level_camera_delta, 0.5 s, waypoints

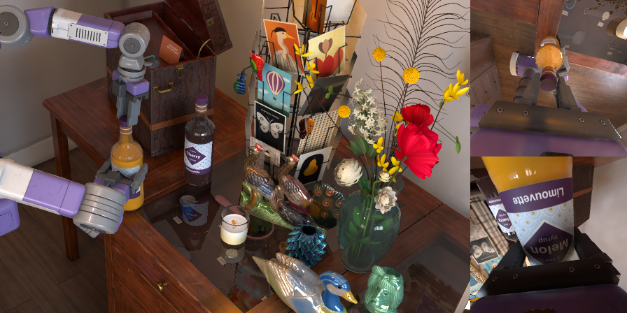R -206 1314 1519, 31 -3 95, -95 1 31, 86. L -204 1146 1520, -9 99 -10, 70 -1 -72, 33. Camera 1450, 4 64 77, 100 -7 0

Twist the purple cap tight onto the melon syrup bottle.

R500496500500496500492 L498502499501520500489
